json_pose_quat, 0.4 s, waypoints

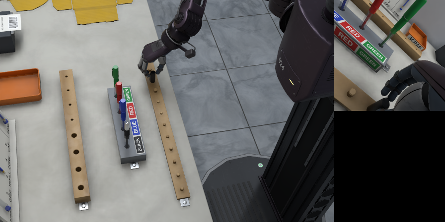R 386 -272 50, 0 0 -100, 100 -5 0, 19, tips 13 25 105, 20 56 105, 5 56 105, -8 34 55, -17 33 50. Base. Camera 670 664 1146, -21 -57 -80, -96 27 6
{"arm": {"position": [0.386, -0.272, 0.050], "rotation": [0.000, -0.726, -0.688, -0.001], "gripper": 0.019, "thumb": [0.013, 0.025, 0.105], "index": [0.020, 0.056, 0.105], "middle": [0.005, 0.056, 0.105], "ring": [-0.008, 0.034, 0.055], "little": [-0.017, 0.033, 0.050]}, "base": [0.000, 0.000, 0.000]}

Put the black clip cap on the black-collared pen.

{"arm": {"position": [0.386, -0.271, 0.046], "gripper": 0.000, "thumb": [0.013, 0.029, 0.105], "index": [0.020, 0.047, 0.105], "middle": [0.005, 0.047, 0.106], "little": [-0.018, 0.033, 0.049]}}
